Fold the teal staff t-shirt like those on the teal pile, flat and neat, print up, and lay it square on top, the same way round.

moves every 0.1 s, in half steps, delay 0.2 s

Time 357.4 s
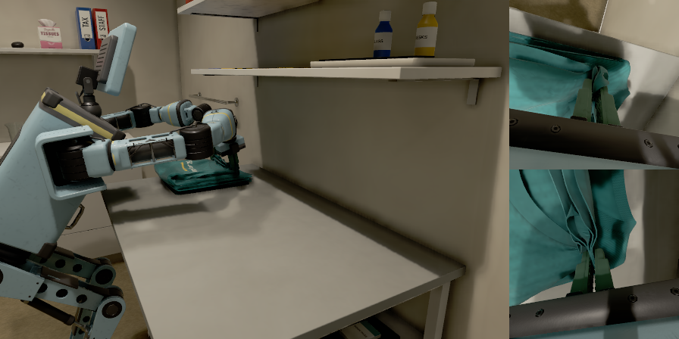C516 R481598603518597517584476548005e455553519 L453599646518598512585478549008e370551664

R510500503496500507500 L510502506497500505500
R510500503495500504500 L511500504497500505500
R509500505495500504500 L510500503497500505500
R509500505496502507500 L510500503498502503500
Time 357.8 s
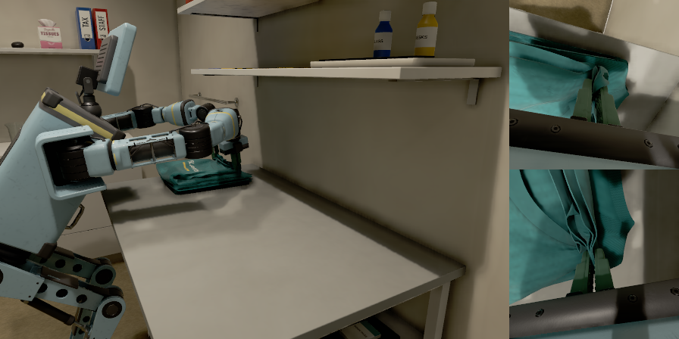C516 R482598604512598514586482549005e453553523 L455599647514599509586483549008e372551661

R509500505496500507500 L509502505496500502500
R508500502 L509502505496500502500
R505500503499500502500 L505500503498500503500
R504500500499502502500 L503500502
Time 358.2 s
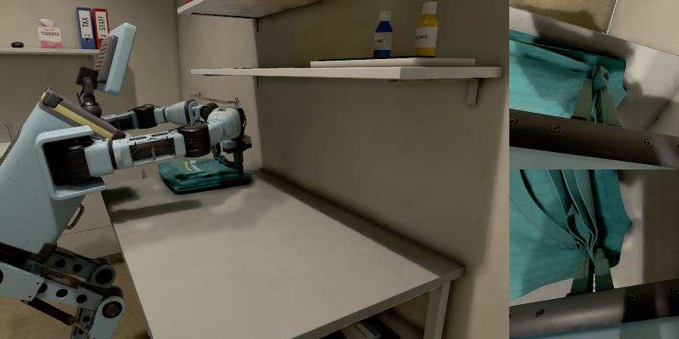C516 R484598605508599511586488549005e451553528 L456599648511599507586487549008e375552659

hold
hold
hold
hold
hold
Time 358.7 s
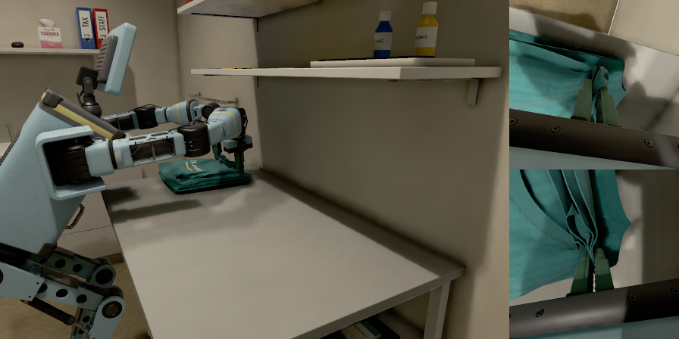C516 R485598605507599510587489549005e451553529 L457599648510599506586489549008e376552657

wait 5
R503500502498500503500 L502500501499500502500
R505498503497500505500 L502500501498500503500
R507498504495500504500 L503500502497500505500
R507498504496500502500 L503500502497502505500
hold
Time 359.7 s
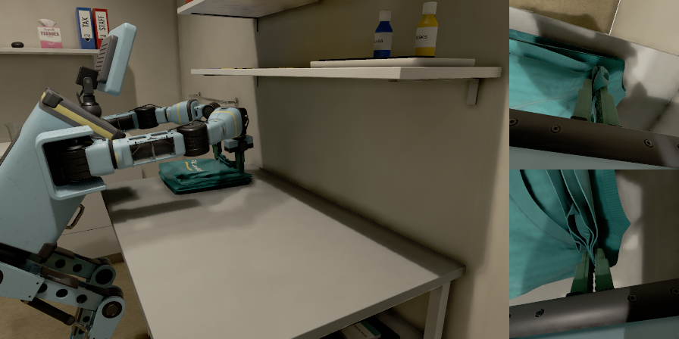C516 R485598605505599509587491549005e450553531 L457599648508600505586490549008e377552656

R502500501
hold
hold
L502500501
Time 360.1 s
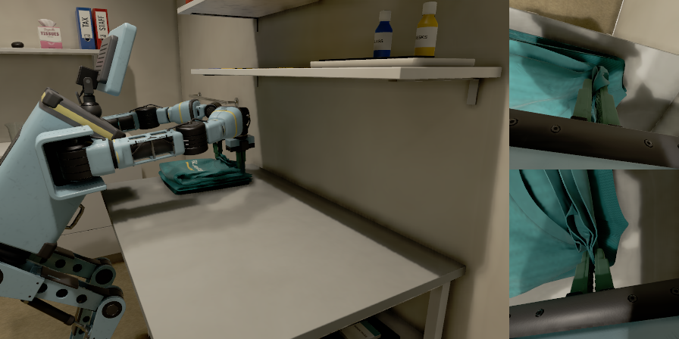C516 R486598606504600508587493549005e448553534 L458599649506600504587493549008e378552655

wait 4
R500500500499500502500
R503500499500500500530 L502502501500500500527
R507500504 L507500504
R510500506502500497500 L510500506501500498500
R512500507 L512500507502500497500
